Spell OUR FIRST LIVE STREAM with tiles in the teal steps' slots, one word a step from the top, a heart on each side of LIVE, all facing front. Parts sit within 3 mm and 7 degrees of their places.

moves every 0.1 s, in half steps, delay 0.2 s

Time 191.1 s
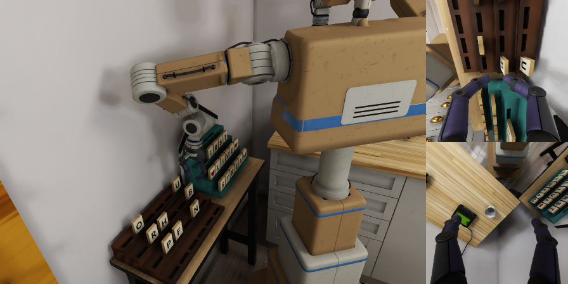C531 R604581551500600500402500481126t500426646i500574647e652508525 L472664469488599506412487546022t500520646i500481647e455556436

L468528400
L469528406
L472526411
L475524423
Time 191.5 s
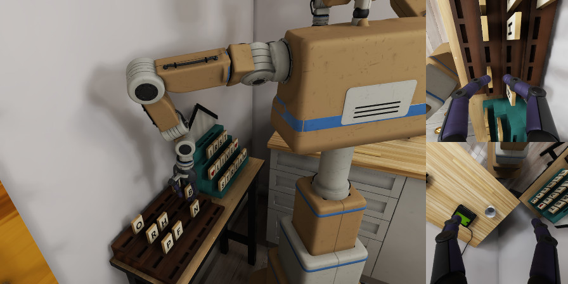C531 R604581551500600500402500481126t500426646i500574647e652508525 L465671448488599505412487546022t500520646i500481647e457551424

L479522433501500502500
L486516447
L491512459
L494506475
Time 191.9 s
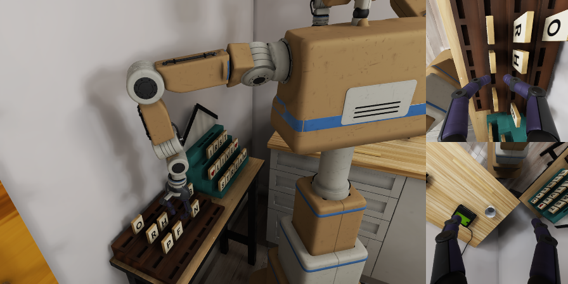C531 R604581551500600500402500481126t500426646i500574647e652508525 L460677433488599506412487546022t500520646i500481647e457551423

L499502491
L503500498
hold
hold
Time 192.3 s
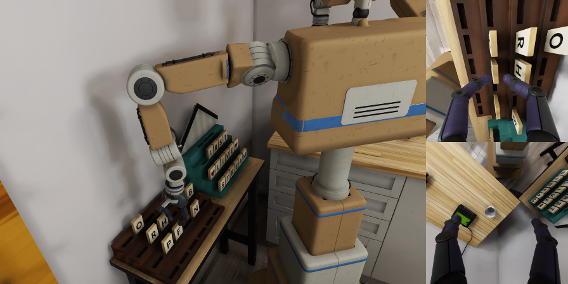C531 R604581551500600500402500481126t500426646i500574647e652508525 L458678429488599506412486546022t500520646i500481647e457553424

hold
L502506499
L502516499
L502524499
L502526499t500495500i500505500
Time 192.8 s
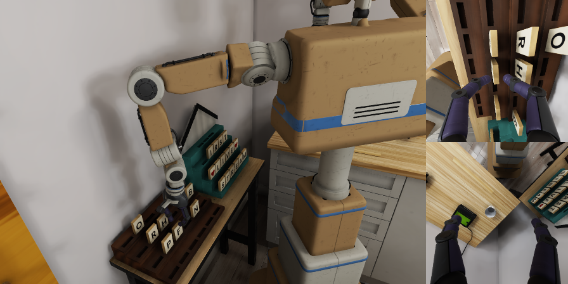C531 R604581551500600500402500481126t500426646i500574647e652508525 L458679429488599506412486546022t500520646i500481647e457554425

L503520498
L503510498t500495500i500505500
Lt500495500i500505500
Lt500495500i500505500
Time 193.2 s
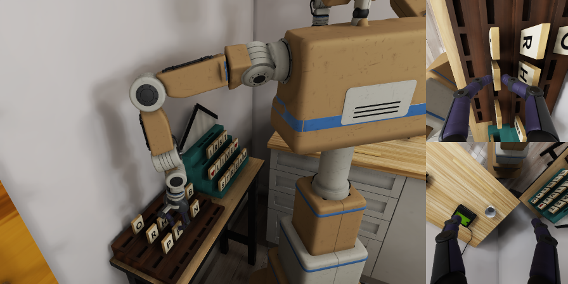C531 R604581551500600500402500481126t500426646i500574647e652508525 L458685429488599506412487546014t500515646i500485647e457559428

Lt500499500i500502500
L502494499t500496498i500508497
L502486499t500492496i500514494
L502474499t500489495i500517492
